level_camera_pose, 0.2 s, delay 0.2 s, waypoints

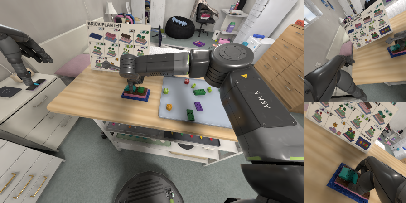R -96 402 438, -12 99 -1, 17 3 99, 22, tips 15 20 125, 15 70 125, 7 45 62, -10 42 56, -22 42 51. L -336 186 273, 1 100 0, 20 0 -98, 96, tips 15 12 123, 21 -106 124, 4 -106 125, -13 -107 122, -28 -104 102. Base. Head -11 40. Camera 448, 3 77 64, 100 -4 0
R476600359488599499517503599022t500500500i500500500m500500500r500500500l500500500 L416546318501600500520500402096t500500500i500500500m500500500r500500500l500500500 B500500500 E500500

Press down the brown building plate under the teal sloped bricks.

R476600359489599501517501599023t500498499i500506500m500499510r500498508l500498507 L416547319500600500520500402096 E501500
